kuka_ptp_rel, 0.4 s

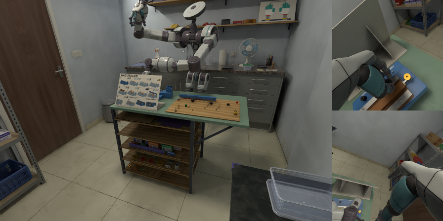R joints 113 47 -57 104 -104 106 -131, 649 -220 1495, 0 0 -100, 100 0 0, 119, tips 21 -14 152, 30 130 154, 6 130 155. L joints 75 9 -80 86 31 -89 81, 698 -173 912, -10 1 -100, -99 -13 10, 11, tips 28 -44 153, 34 -76 155, 7 -74 153. Torso joints 544. Base. Camera 1834 1043 1395, -70 -58 -41, -63 78 -4

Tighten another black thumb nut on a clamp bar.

L: PTP_REL {A1 1.15, A2 2.54, A3 -1.14, A4 1.19, A5 4.07, A6 8.72, A7 -13.21}
L: GRIP(0.3)
L: SET_thumb({thumb_x -3.8, thumb_y -0.3, thumb_z 0.0})
L: SET_index({index_x 0.2, index_y 0.9, index_z -0.1})
L: SET_middle({middle_x 0.6, middle_y -1.4, middle_z 0.8})
